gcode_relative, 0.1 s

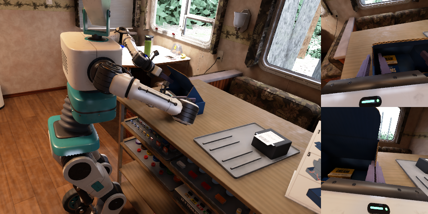R 566 -95 100, 99 4 -14, 3 -100 -3, 2. L 532 119 134, 84 7 -54, 10 -99 3, 30. Base. Camera -179 -1020 628, 45 77 -45, 88 -46 11

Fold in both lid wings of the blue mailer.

T1 G91 G1 X0.0 Y0.0 Z0.0 A0.0 B0.0 C0.0 S3.1
T2 G91 G1 X0.0 Y0.0 Z0.0 A0.0 B0.0 C0.0 S34.4
